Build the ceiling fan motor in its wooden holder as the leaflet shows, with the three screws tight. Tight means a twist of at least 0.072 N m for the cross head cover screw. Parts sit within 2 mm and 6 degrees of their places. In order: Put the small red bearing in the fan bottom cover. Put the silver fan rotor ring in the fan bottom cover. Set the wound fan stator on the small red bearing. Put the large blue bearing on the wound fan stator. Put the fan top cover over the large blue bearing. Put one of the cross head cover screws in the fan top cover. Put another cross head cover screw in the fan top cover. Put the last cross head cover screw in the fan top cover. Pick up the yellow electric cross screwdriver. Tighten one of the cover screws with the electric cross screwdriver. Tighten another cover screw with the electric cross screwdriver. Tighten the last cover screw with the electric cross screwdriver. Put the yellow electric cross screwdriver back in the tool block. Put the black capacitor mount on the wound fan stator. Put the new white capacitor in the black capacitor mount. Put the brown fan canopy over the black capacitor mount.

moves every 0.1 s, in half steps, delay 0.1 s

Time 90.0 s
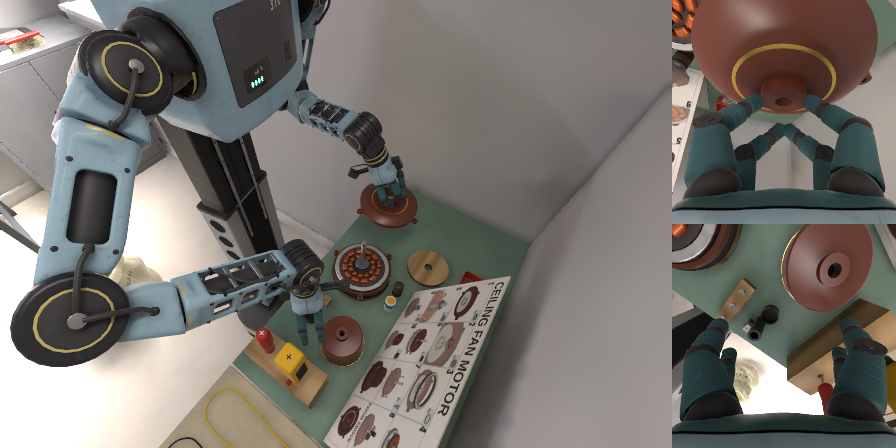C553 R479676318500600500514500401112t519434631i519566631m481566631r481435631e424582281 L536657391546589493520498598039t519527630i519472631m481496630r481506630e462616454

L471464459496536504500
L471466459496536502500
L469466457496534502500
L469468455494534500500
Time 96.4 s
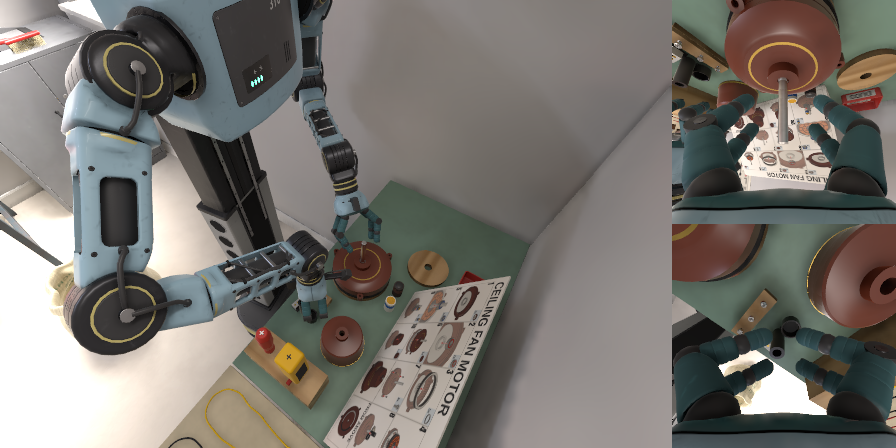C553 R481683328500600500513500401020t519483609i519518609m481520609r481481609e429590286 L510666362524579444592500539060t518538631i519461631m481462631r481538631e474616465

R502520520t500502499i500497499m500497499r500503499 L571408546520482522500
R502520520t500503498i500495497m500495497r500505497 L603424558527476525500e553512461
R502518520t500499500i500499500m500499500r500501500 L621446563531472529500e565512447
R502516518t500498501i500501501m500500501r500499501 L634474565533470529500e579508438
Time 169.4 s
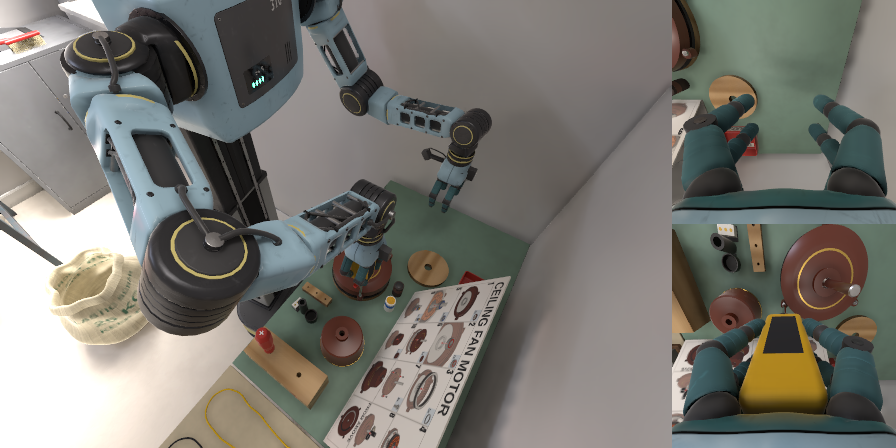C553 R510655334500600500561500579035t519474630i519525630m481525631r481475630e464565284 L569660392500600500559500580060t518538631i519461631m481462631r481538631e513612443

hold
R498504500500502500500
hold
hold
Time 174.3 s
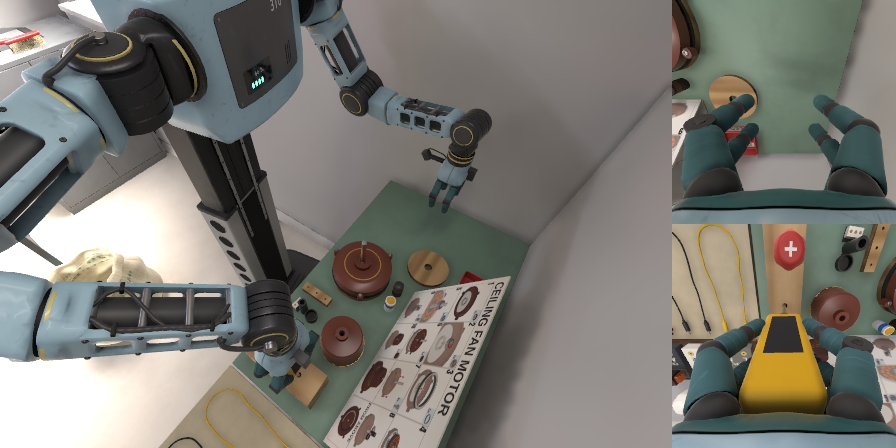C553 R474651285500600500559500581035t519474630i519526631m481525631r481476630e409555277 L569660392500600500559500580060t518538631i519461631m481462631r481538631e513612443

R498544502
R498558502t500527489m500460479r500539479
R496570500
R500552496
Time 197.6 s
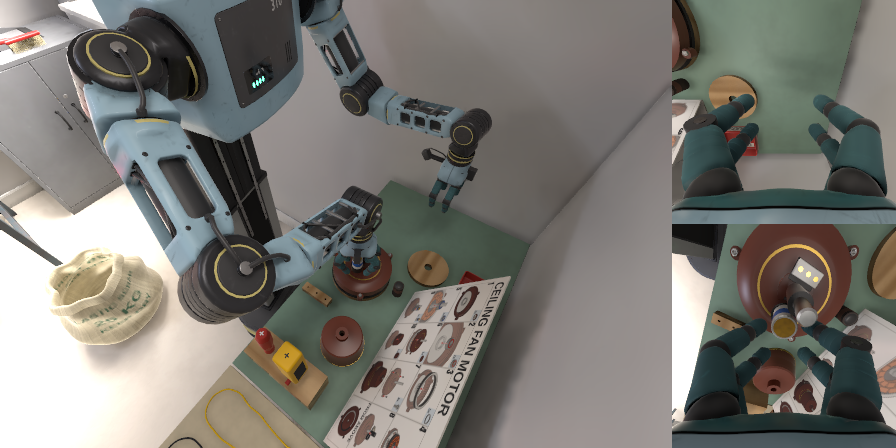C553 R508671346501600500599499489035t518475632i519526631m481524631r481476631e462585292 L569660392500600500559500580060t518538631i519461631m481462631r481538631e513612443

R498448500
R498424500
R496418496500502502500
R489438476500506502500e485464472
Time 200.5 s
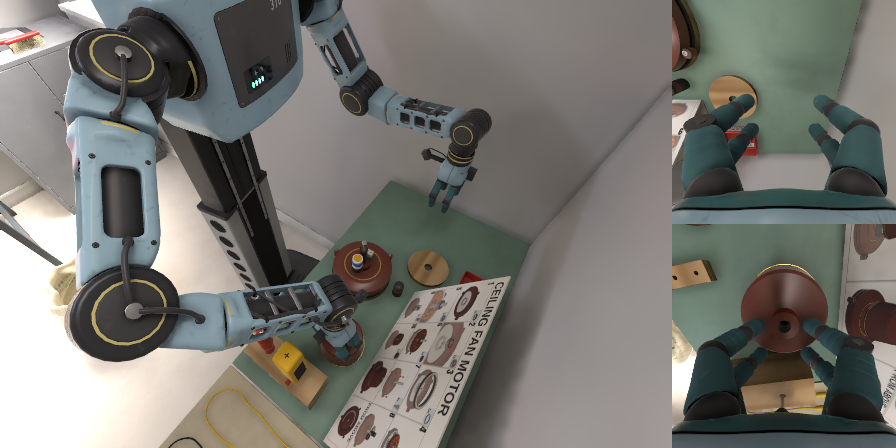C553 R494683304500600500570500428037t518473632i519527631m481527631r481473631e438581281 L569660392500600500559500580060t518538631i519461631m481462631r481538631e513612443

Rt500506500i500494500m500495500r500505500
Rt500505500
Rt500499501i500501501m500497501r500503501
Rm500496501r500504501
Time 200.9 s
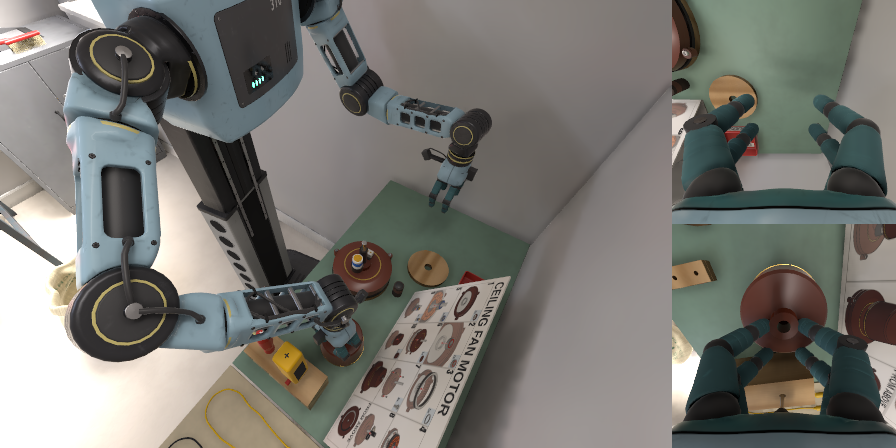C553 R494683304500600500570500428026t518479631i519521631m481521631r481479631e438581281 L569660392500600500559500580060t518538631i519461631m481462631r481538631e513612443

Rt500504499i500495499m500498500r500502500
R500500502t500509497i500488496m500492497r500508497
Rt500513496i500482494m500487495r500513495
R500496502t500513496i500481493m500486494r500514494
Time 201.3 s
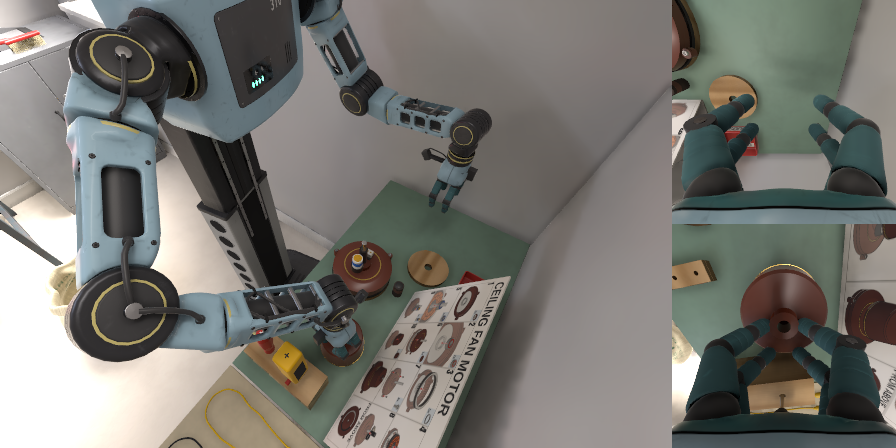C553 R494683304500600500570500428025t518480631i519521631m481517631r481483631e438581281 L569660392500600500559500580060t518538631i519461631m481462631r481538631e513612443

R498478502
R500454504m500496498r500504498
R502418516500496500500
R507386530500490500500
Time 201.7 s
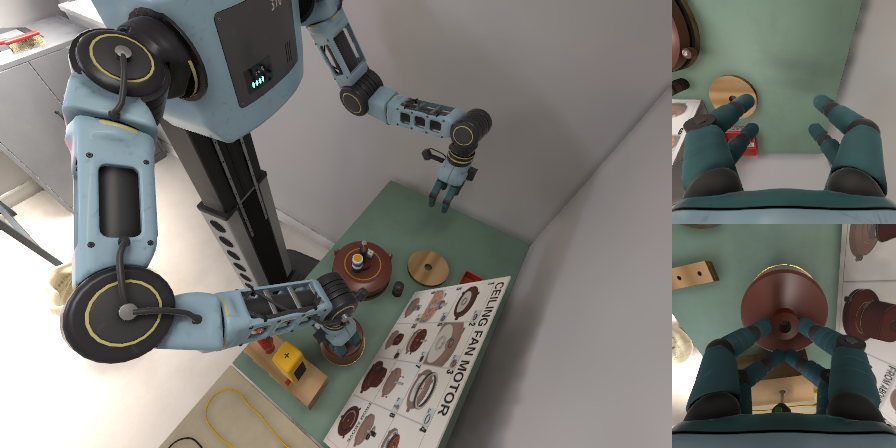C553 R494680304501600500570500428023t518481631i519520631m481507627r481494627e437579280 L569660392500600500559500580060t518538631i519461631m481462631r481538631e513612443

R515368552500484500500e500458484
R522366572500480502500e520464490
R530376591500478502500e544476497
R534386607500478502500
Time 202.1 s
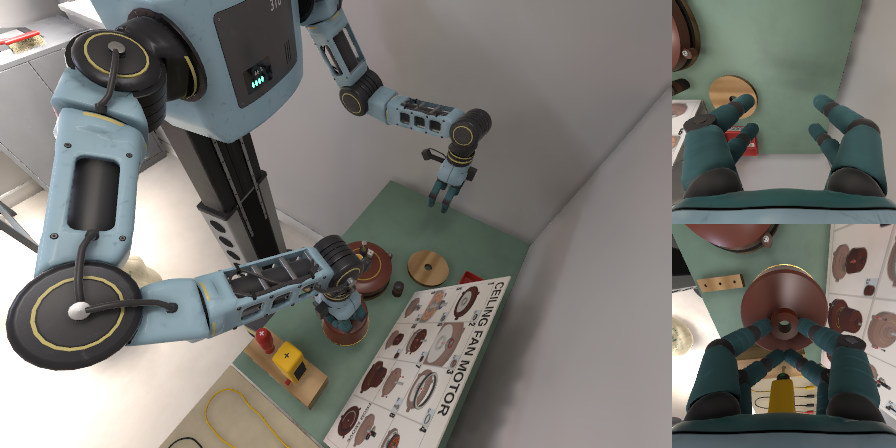C553 R497659312501600500575499434023t518481631i519520631m481507627r481493627e436572277 L569660392500600500559500580060t518538631i519461631m481462631r481538631e513612443

R539402621500476502500
R543416631500476502500
R543438637500476500500
R541462633500478500500e617512557
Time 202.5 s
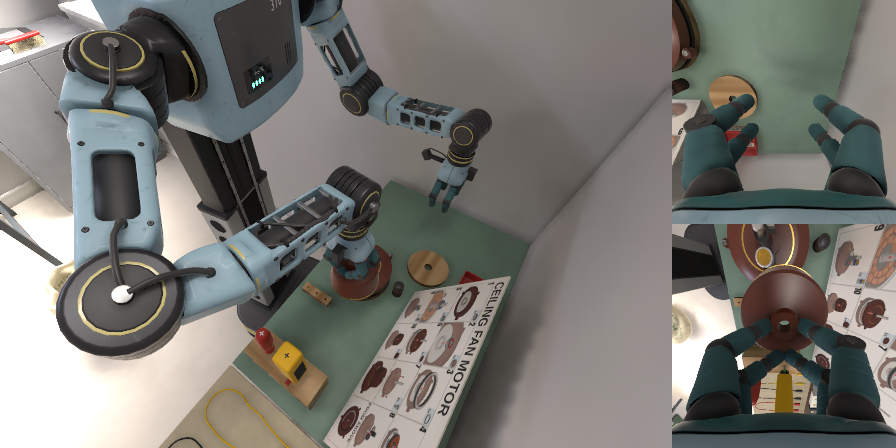C553 R504641331501600500584499445023t518481631i519520631m481507627r481493627e449571280 L569660392500600500559500580060t518538631i519461631m481462631r481538631e513612443

R532492603500484500500e589514552
R520514566500488500500
R507518532
hold
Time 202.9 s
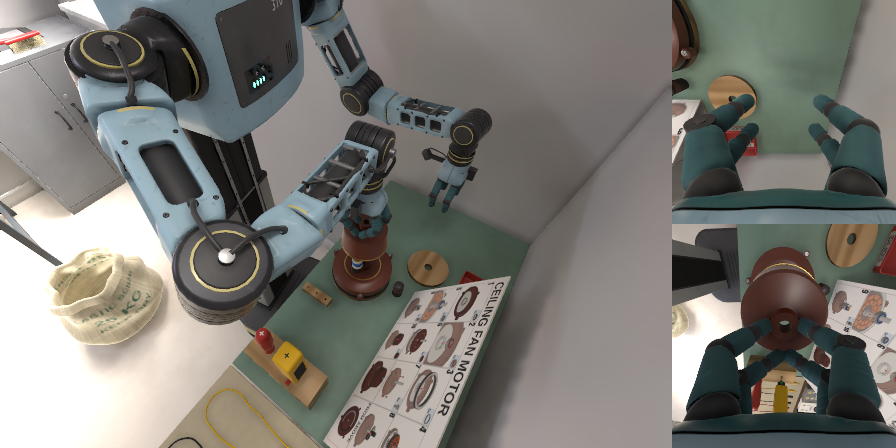C553 R510638351500600499589500455023t518481631i519520631m481507627r481493627e466574289 L570661392500600500559500580060t518538631i519461631m481462631r481538631e513612443

hold
hold
hold
R498514500502500500500
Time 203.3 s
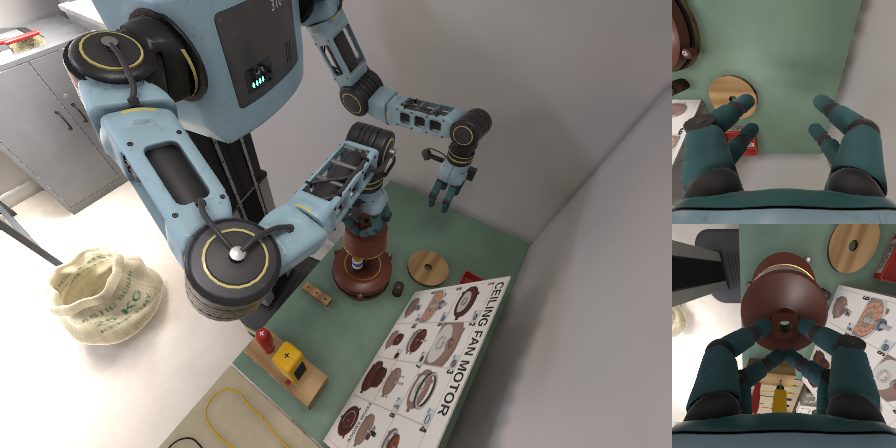C553 R510639352500600500590499456023t518481631i519520631m481507627r481493627e467575290 L569660392500600500559500580060t518538631i519461631m481462631r481538631e513612443

R498532500
R498552500
R498562502
R496566502
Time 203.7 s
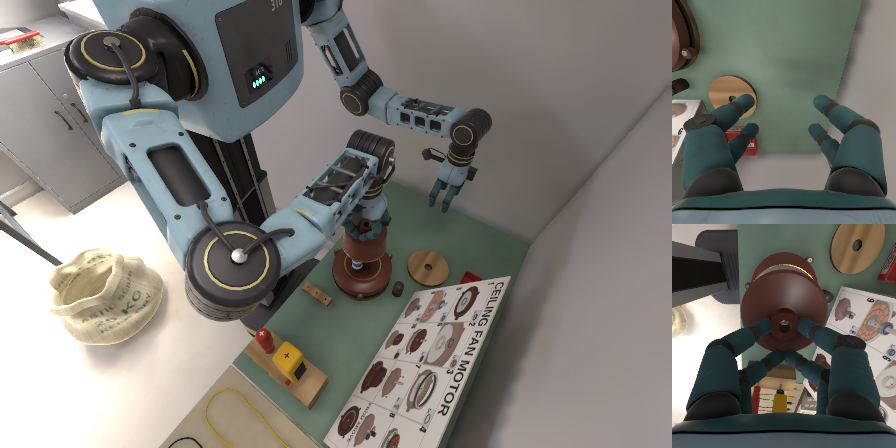C553 R510644352500600500590500456023t518481631i519520631m481507627r481493627e466577290 L569660392500600500559500580060t518538631i519461631m481462631r481538631e513612443

R498560500
R496546500
R498528500
R498518502
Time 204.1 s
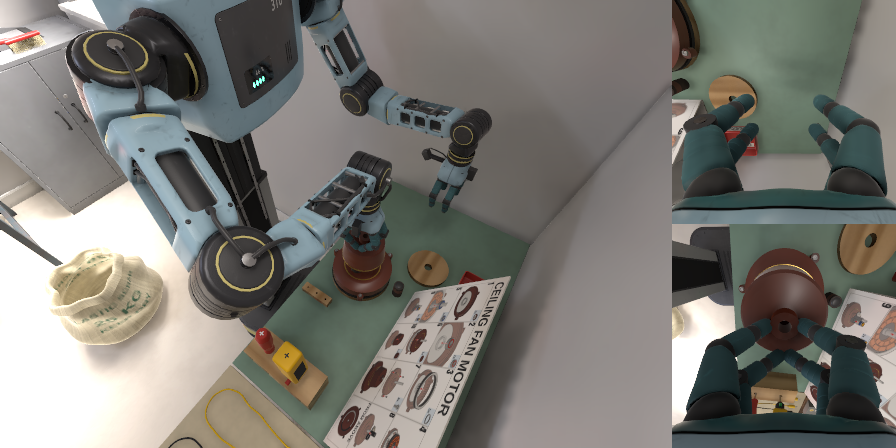C553 R510655352500600500590500456023t518481631i519520631m481507627r481493627e466582292 L569660392500600500559500580060t518538631i519461631m481462631r481538631e513612443

R498514502
R496520502
R496526502
R496528502
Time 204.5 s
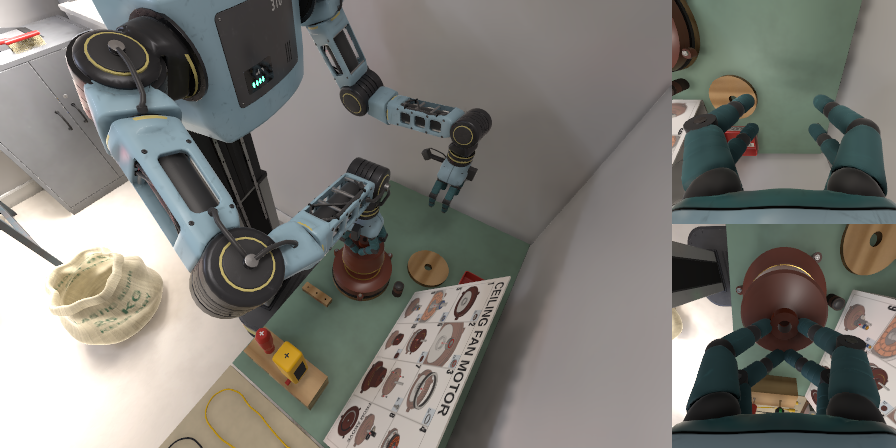C553 R510659352500600500590500456023t518481631i519520631m481507627r481493627e465583293 L569660392500600500559500580060t518538631i519461631m481462631r481538631e513612443

R498524500
R498516500
hold
hold
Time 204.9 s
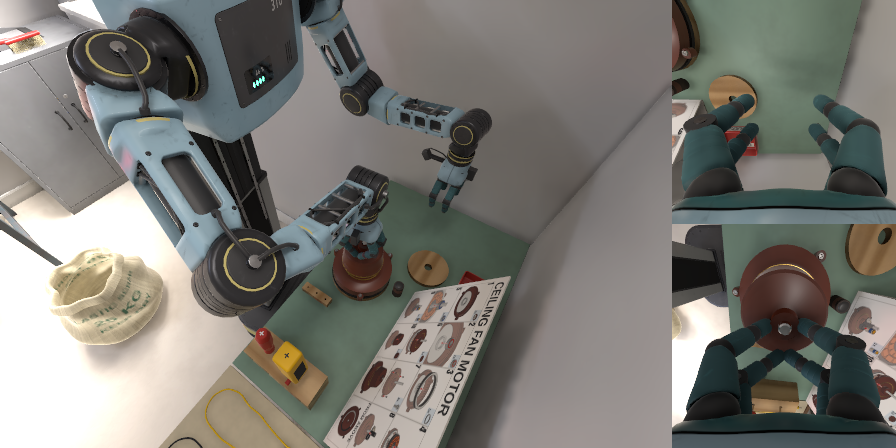C553 R510663352500600500590500456023t518481631i519520631m481507627r481493627e465585294 L569660392500600500559500580060t518538631i519461631m481462631r481538631e513612443

hold
Rt500508497i500486495m500498499r500502499
Rt500503499i500495499m500499500r500501500
Rt500499500i500501500m500501500r500499500
Rt500497500i500503500m500503500r500497500
Rt500495500i500505500m500505500r500495500
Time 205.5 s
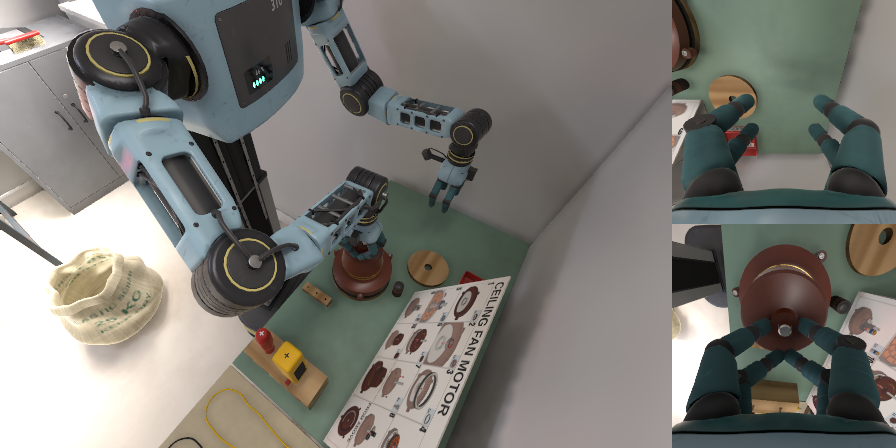C553 R510664352500600500590500456025t518480631i519521632m481507627r481493627e465585294 L569661392500600500559500580060t518538631i519461631m481462631r481538631e513612443

Rt500485500i500514499m500520503r500480503
Rt500488500i500510500m500521504r500479504
Rt500493500m500518503r500482503
Rm500511502r500489502
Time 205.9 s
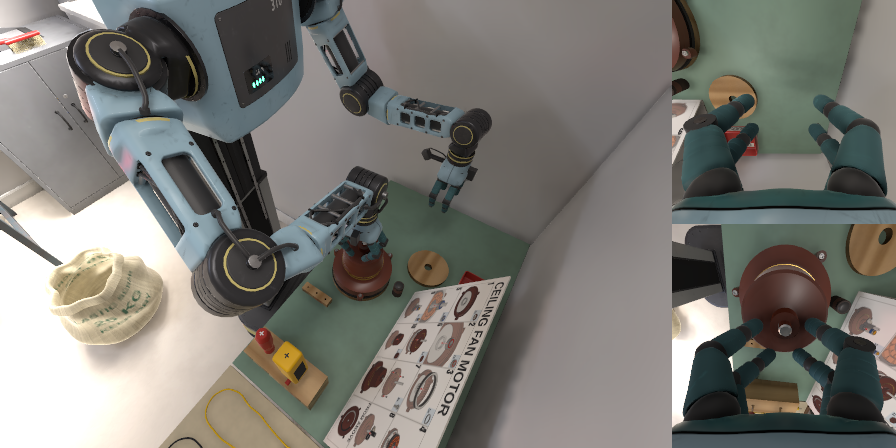C553 R510663352500600500590500456047t518468631i519532631m481522629r481479629e465585294 L569660392500600500559500580060t518538631i519461631m481462631r481538631e513612443

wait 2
Rr500498500
Rm500501500
hold
R498494500
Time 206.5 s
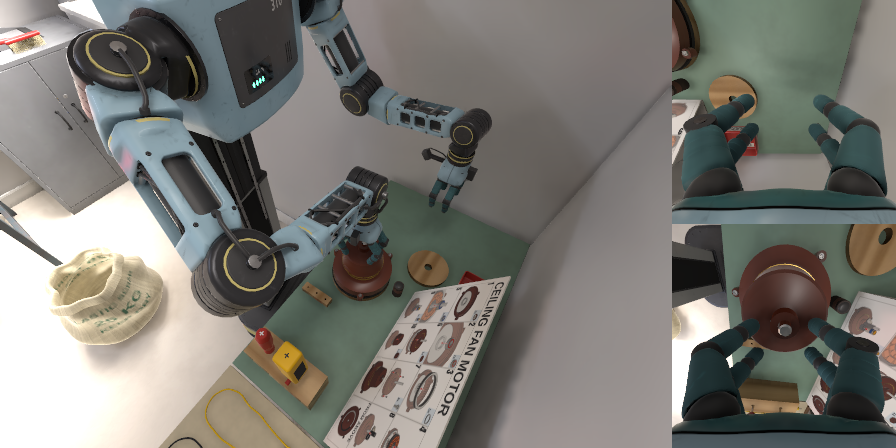C553 R510664352500600500590500456050t518467631i519533631m481532631r481467631e465585294 L569660392500600500559500580060t518538631i519461631m481462631r481538631e513612443

R498474500e506484494
R496452498
R488440488
R479438474
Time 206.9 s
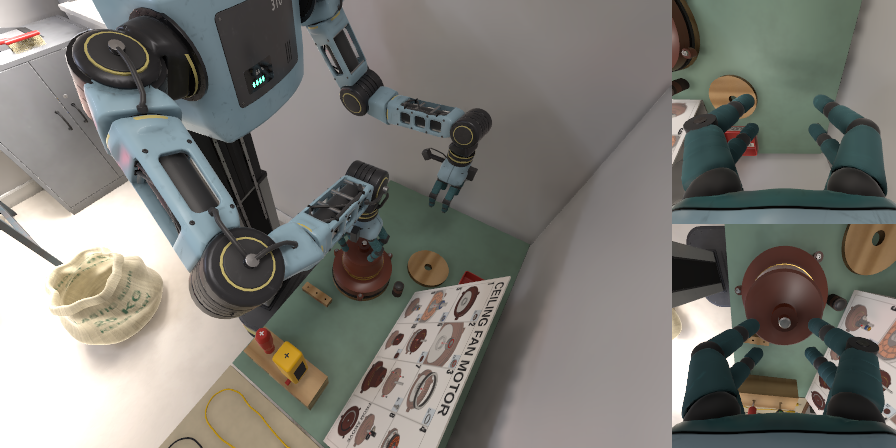C553 R510658352501600501590500456050t518467631i519533631m481533631r481467631e465583293 L569661392500600500559500580060t518538631i519461631m481462631r481538631e513612443

R469446461
R465456457
R473474467
hold
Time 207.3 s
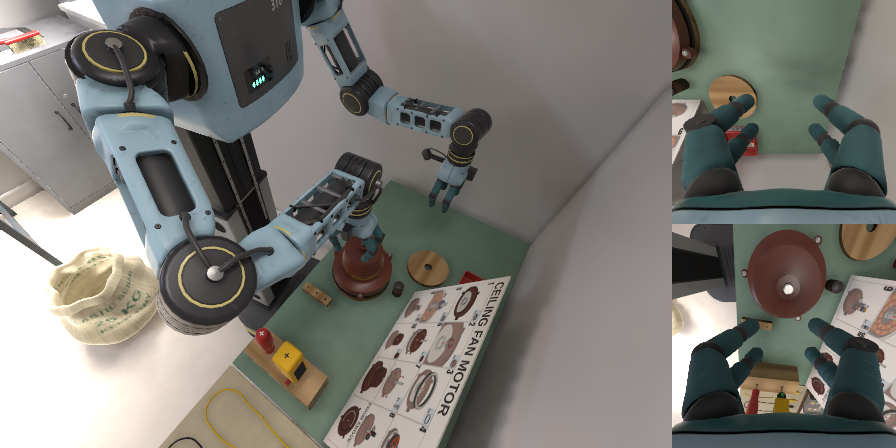C553 R505649345501600501590499456050t518467631i519533631m481533631r481467631e460578287 L569660392500600500559500580060t518538631i519461631m481462631r481538631e513612443

hold
hold
hold
hold
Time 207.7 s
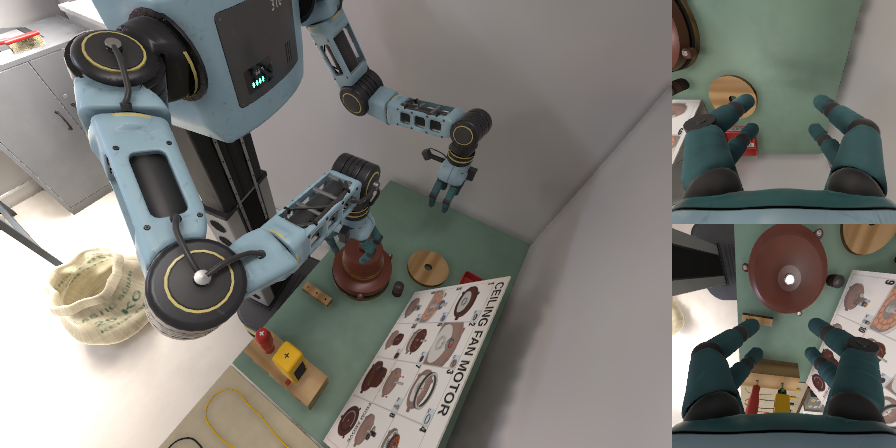C553 R504649344500600501590500456050t518467631i519533631m481533631r481467631e458577285 L569661392500600500559500580060t518538631i519461631m481462631r481538631e513612443

hold
hold
hold
hold
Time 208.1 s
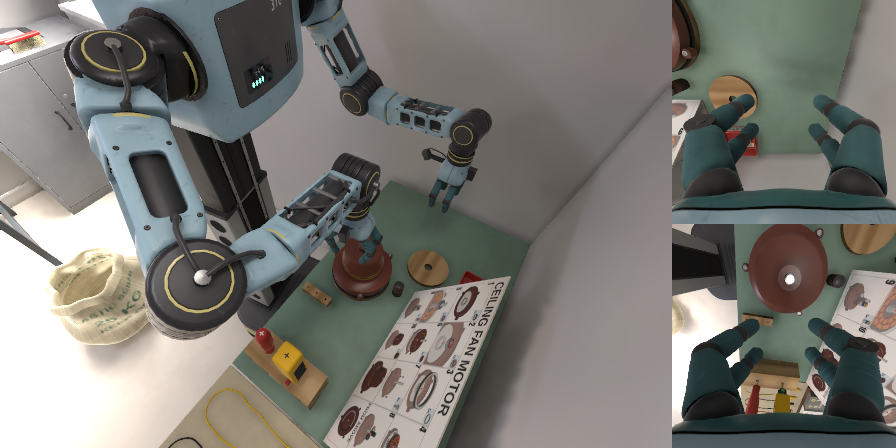C553 R504649344500600500590500456050t518467631i519533631m481533631r481467631e458577285 L569660392500600500559500580060t518538631i519461631m481462631r481538631e513612443

hold
hold
hold
hold
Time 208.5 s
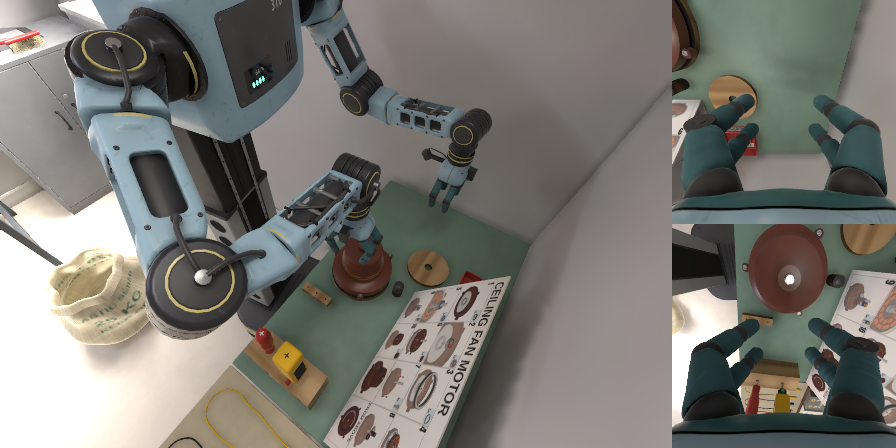C553 R504649344500600500590500456050t518467631i519533631m481533631r481467631e458577285 L569660392500600500559500580060t518538631i519461631m481462631r481538631e513612443

hold
hold
hold
hold
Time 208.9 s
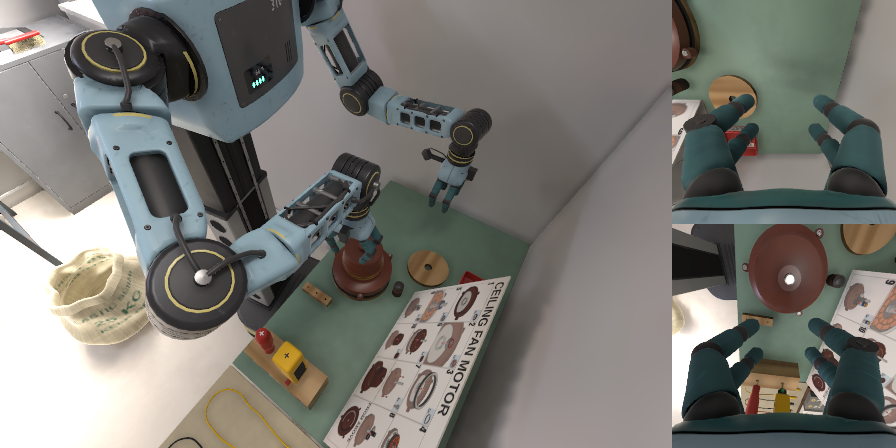C553 R504649344500600500590500456050t518467631i519533631m481533631r481467631e458577285 L569660392500600500559500580060t518538631i519461631m481462631r481538631e513612443

done
